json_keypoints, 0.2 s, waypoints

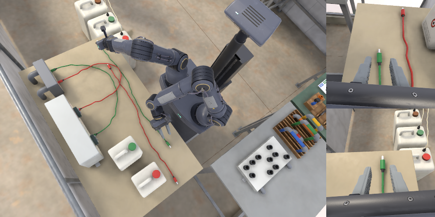R 334 -622 90, 3 -73 -68, -100 -4 0, 34. L 344 113 92, 4 74 -68, 100 -5 0, 34. Base. Camera 650 204 1238, -31 -19 -93, -80 58 15
{"right": {"points": [330.8, -534.1, 172.3, 361.4, -620.4, 90.2, 307.6, -622.7, 90.3]}, "left": {"points": [339.6, 25.0, 172.9, 371.3, 112.0, 91.9, 317.3, 114.7, 91.8]}, "base": [0.0, 0.0, 0.000]}

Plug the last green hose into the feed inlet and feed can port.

{"right": {"points": [329.4, -540.7, 153.0, 358.3, -627.6, 71.1, 305.2, -629.0, 71.1]}, "left": {"points": [340.0, 34.7, 154.1, 369.6, 121.7, 72.2, 315.6, 123.3, 72.3]}, "base": [0.4, -0.1, 0.001]}
